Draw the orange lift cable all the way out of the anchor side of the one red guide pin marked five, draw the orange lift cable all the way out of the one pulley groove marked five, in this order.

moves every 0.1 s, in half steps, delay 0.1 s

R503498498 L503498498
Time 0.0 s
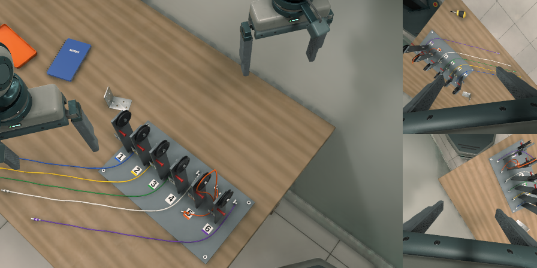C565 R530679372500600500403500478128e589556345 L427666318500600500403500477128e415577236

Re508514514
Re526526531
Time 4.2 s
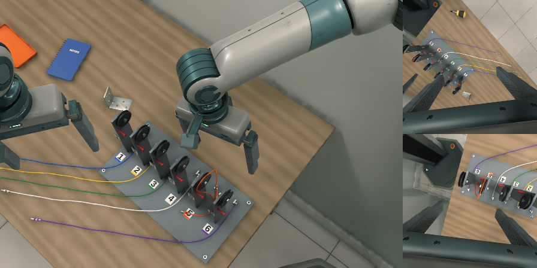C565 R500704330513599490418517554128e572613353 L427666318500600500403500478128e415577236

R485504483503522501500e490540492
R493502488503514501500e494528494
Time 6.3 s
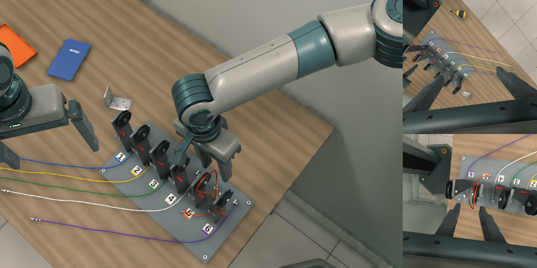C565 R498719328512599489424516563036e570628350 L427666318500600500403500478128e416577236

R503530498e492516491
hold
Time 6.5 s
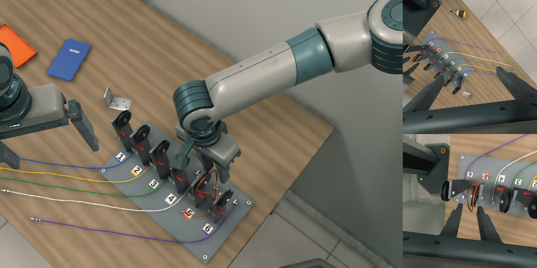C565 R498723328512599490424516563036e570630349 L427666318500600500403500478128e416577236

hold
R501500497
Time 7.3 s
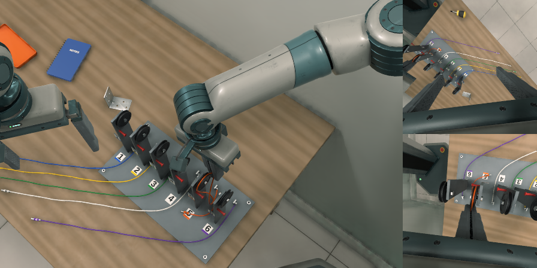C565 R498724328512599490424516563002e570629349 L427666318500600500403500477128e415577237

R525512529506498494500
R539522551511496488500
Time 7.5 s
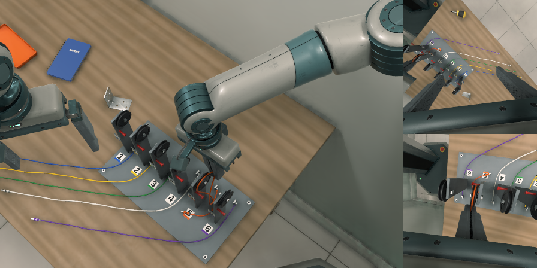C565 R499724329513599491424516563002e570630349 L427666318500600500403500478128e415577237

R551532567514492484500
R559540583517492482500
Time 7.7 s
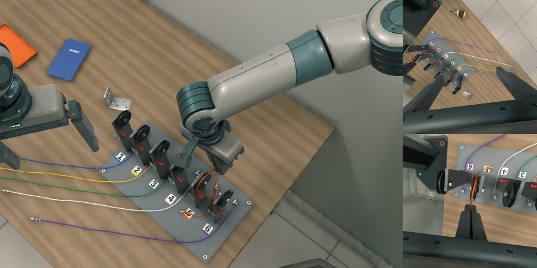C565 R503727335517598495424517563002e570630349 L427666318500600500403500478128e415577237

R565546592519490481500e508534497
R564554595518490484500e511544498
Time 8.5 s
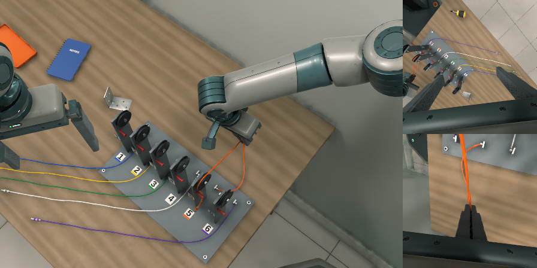C565 R518751361529596506421520558002e574647347 L427666318500600500403500478128e415577236

R511548526501498502500e499548475
R510528515e497534480
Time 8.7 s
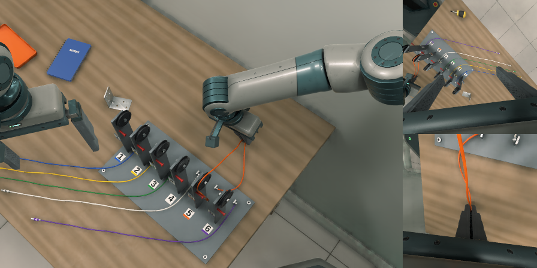C565 R519756364528596505421520558002e575650346 L427666318500600500403500477128e415577236

hold
hold
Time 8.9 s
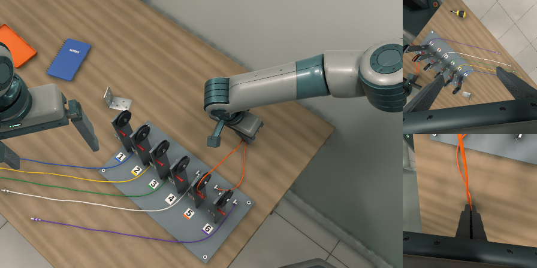C565 R520757365528596506421520558002e575652345 L427666318500600500403500478128e415577236

hold
hold
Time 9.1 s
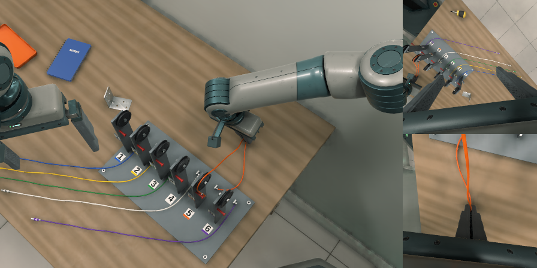C565 R520757365528596506421519558002e575653345 L427666318500600500403500478128e415577237

hold
hold
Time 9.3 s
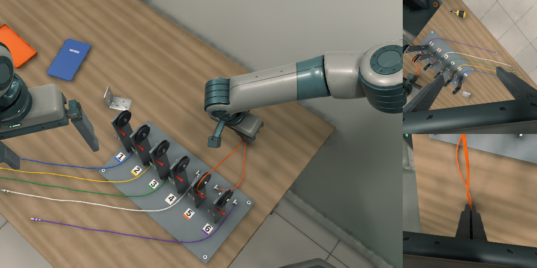C565 R520757365528596506421519558002e575653345 L427666318500600500403500478128e415577237

hold
hold
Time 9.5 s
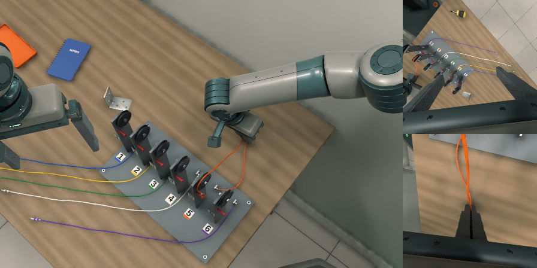C565 R520757365528596506421519558002e575653345 L427666318500600500403500478128e415577237

hold
hold
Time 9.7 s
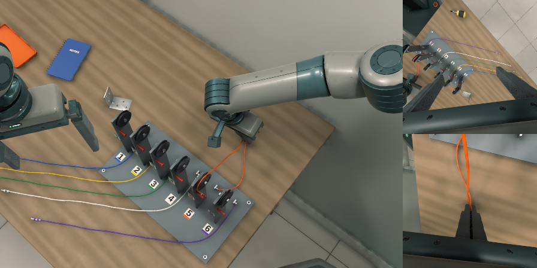C565 R520757365528596506421519558002e575653345 L427666318500600500403500478128e415577237

hold
R502498499500500500520
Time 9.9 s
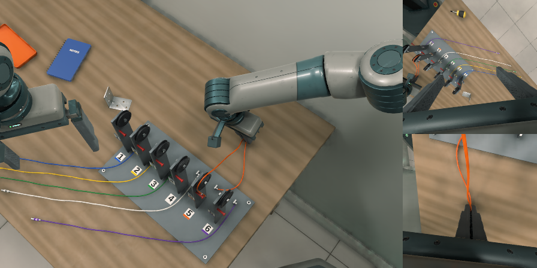C565 R520757365528596506421519558002e575653345 L427666318500600500403500478128e415577237

hold
hold
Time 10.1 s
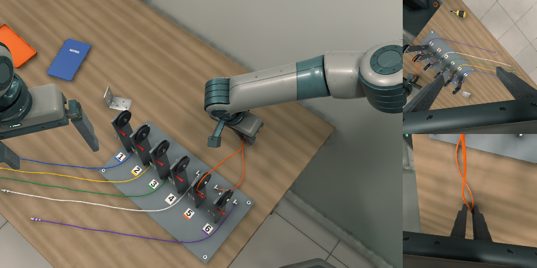C565 R520757365528596506421520558022e575653345 L427666318500600500403500478128e415577237

hold
R502496496501500502518
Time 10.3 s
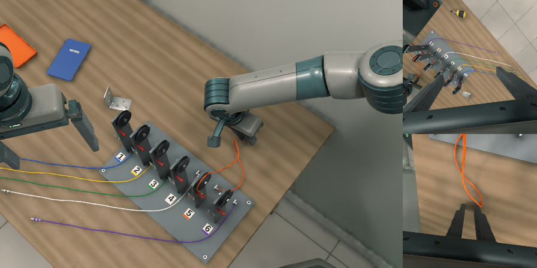C565 R519757365528596506421520558022e575653345 L427666318500600500403500478128e415577237

R499476491503500501500
R496448486
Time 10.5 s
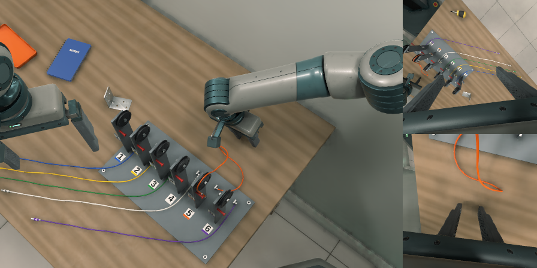C565 R519757365528596507421519558040e575652345 L427666318500600500403500478128e415577237

R491416478505500497500
R487394472507500493500
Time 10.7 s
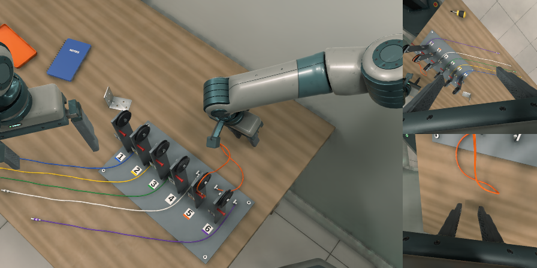C565 R519751363528596508421519558040e576648348 L427666318500600500403500478128e415577236

R481384462507500493500e479430511
R476382454504502495500e476428508
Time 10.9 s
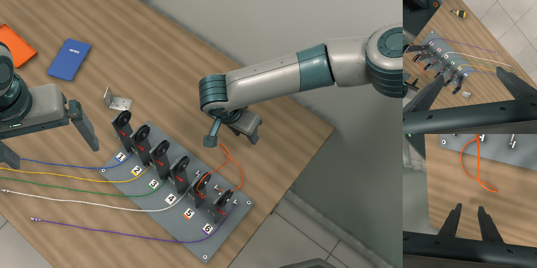C565 R517742361530595510421519558040e575643349 L427666318500600500403500478128e415577236

R466398434497504502500
R454420415487508510500
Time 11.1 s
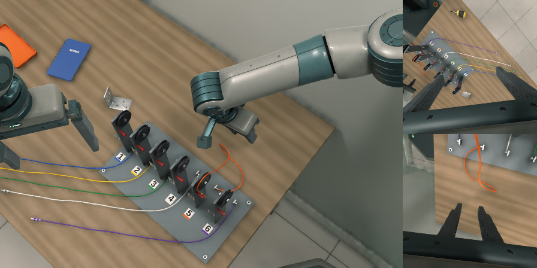C565 R514732356530595511422518559040e574636350 L427666318500600500403500478128e415577236

R444452396480510517500
R437476388478512521500
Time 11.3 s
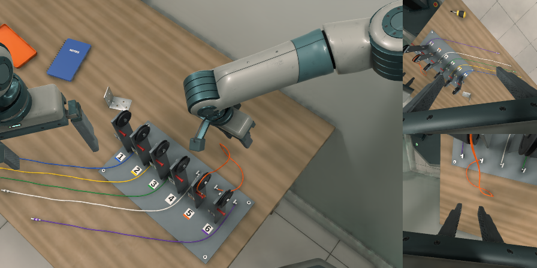C565 R510727348526596505422518560040e573635350 L427666318500600500403500478128e415577237

R439494392478512521500e490522485
R445502405479510520500e488524484
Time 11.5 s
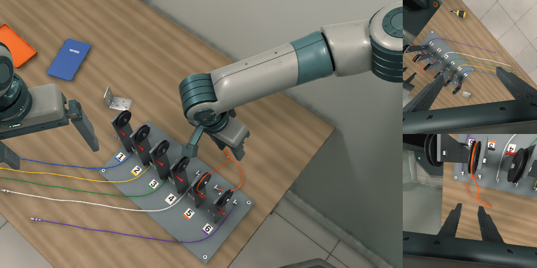C565 R504726339520598498423517562040e572636349 L427666318500600500403500478128e415577237

R458506425485508517500
R470504445489506512500
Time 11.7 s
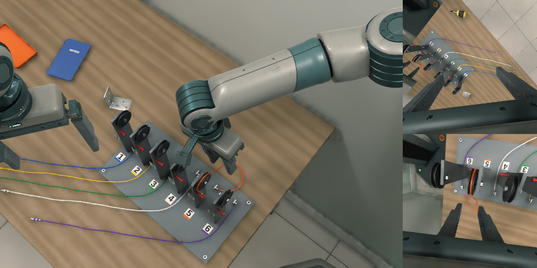C565 R500727332515599493424516563040e571638348 L427666318500600500403500478128e415577237

R484502467
R494500483
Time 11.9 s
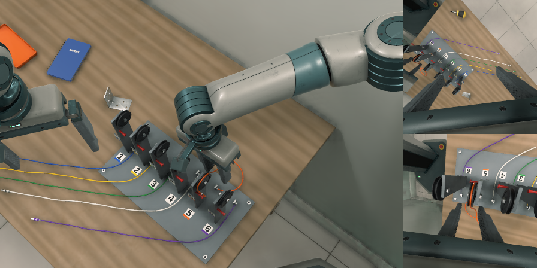C565 R498727328513599490425516564040e571639348 L427666318500600500403500477128e415577237

hold
hold
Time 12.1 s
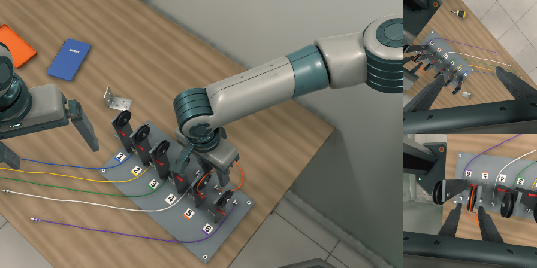C565 R497728328512599490425516564040e571640347 L427666318500600500403500478128e415577237

hold
R504498500501500502460
hold
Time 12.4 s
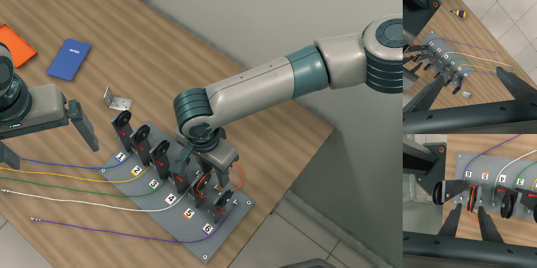C565 R497728328512599490425516564032e571640347 L427666318500600500403500478128e415577237

hold
hold
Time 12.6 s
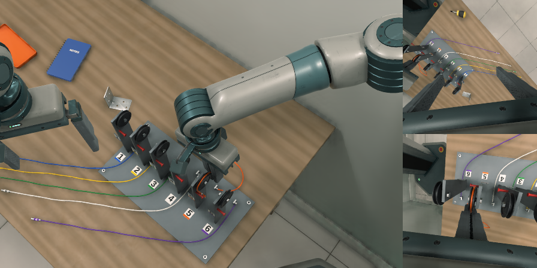C565 R498728328512599490425515564002e571640348 L427666318500600500403500478128e415577237

R505496504
R512496516502498496500
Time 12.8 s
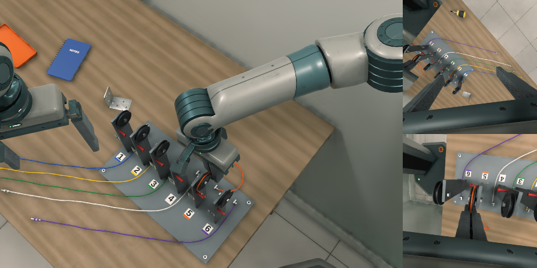C565 R498728328512599490425515564002e571640348 L427666318500600500403500478128e415577237

R526494533506496491500
R539494551511494488500
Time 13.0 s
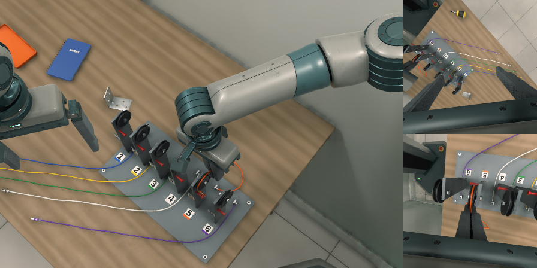C565 R499727330514599491424516563002e572639348 L427666318500600500403500478128e415577237

R549492566515494486500
R558492582517492482500
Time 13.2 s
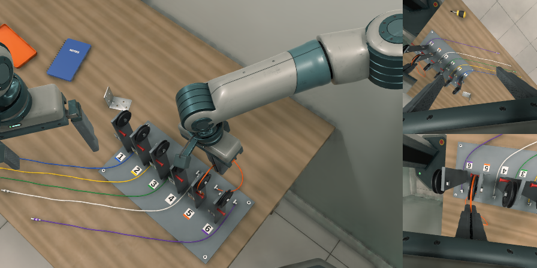C565 R502727335517598495424516563002e573638349 L427666318500600500403500478128e415577237

R565492592519490481500e505474511
R567494600519490478500e505474508
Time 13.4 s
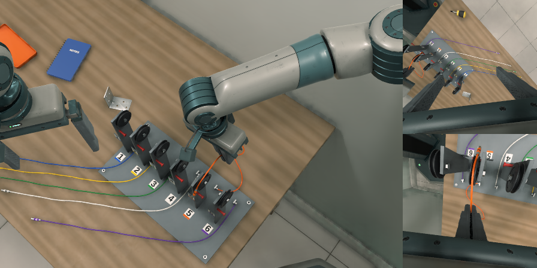C565 R507726343523597501423517561002e573636350 L427666318500600500403500478128e415577237

R568500601522490479500e504480507
R566512598522490479500e501492502
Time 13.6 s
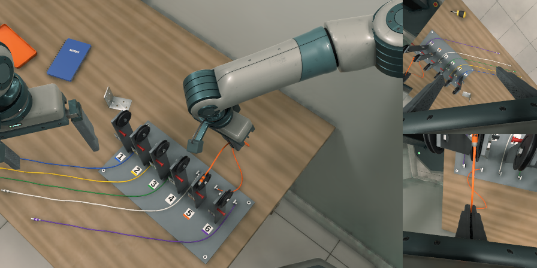C565 R513726352529596507422519560002e574633352 L427666318500600500403500478128e415577237

R558532589520490483500
R544560570511492491500
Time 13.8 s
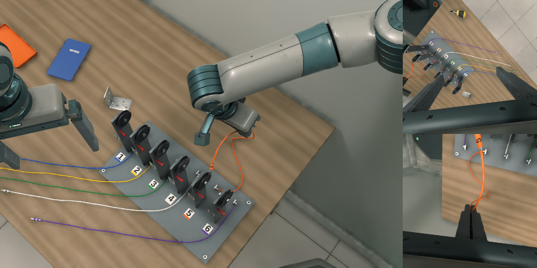C565 R518728360534593514422519559002e575633352 L427666318500600500403500478128e415577237

R527584547502496499500
R512602523493500507500
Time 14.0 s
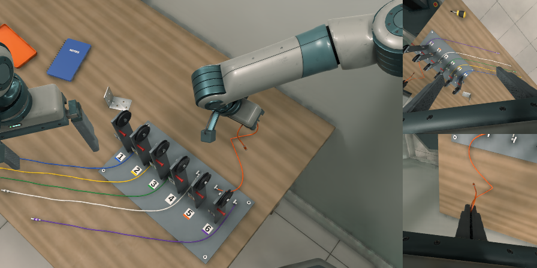C565 R521735365535592515421520558002e575637351 L427666318500600500403500478128e415577236

R503604508487504513500
R496596498485504514500
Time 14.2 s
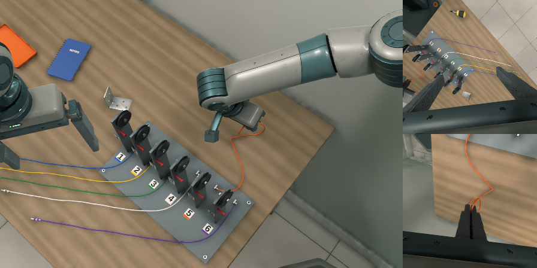C565 R521744366533594512421520558002e576644349 L427666318500600500403500477128e415577236

R497582495489502512500e495556473
R497562495
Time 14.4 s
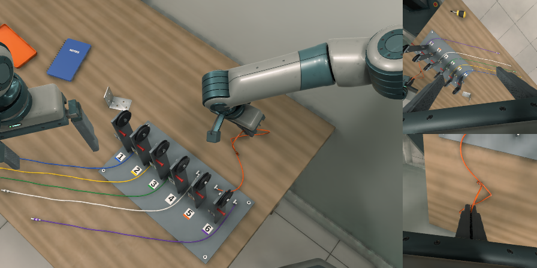C565 R520752366530595507421520558002e576649348 L427666318500600500403500478128e415577236

R498542497
R498522497 L502498496
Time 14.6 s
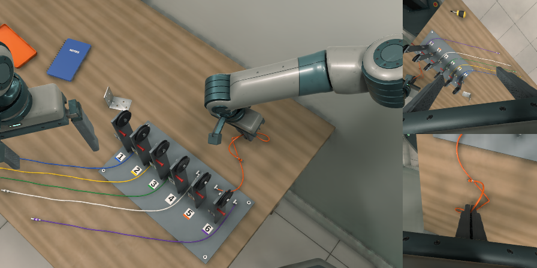C565 R520756365528596506421520558002e575652346 L427666318500600500403500478128e415577236

hold
R503500498
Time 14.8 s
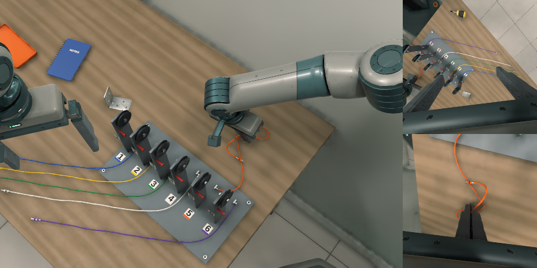C565 R520757365528596507421519558002e575653345 L427666318500600500403500477128e415577236

hold
hold
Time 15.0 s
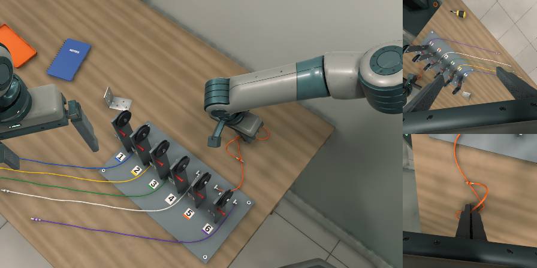C565 R520757365528596507421519558002e575653345 L427666318500600500403500478128e415577236

hold
hold
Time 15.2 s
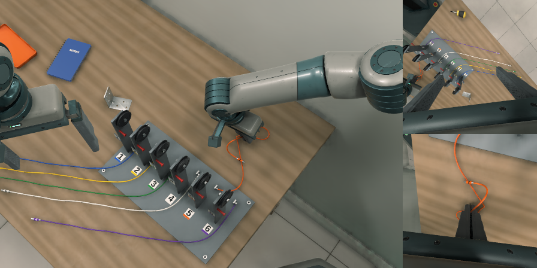C565 R520757365528596507421519558002e575653345 L427666318500600500403500478128e415577236

hold
hold
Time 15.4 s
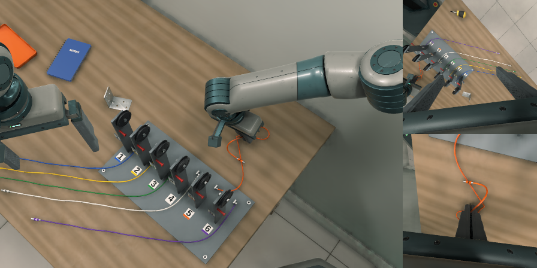C565 R520757365528596507421519558002e575653345 L427666318500600500403500478128e415577236

hold
hold
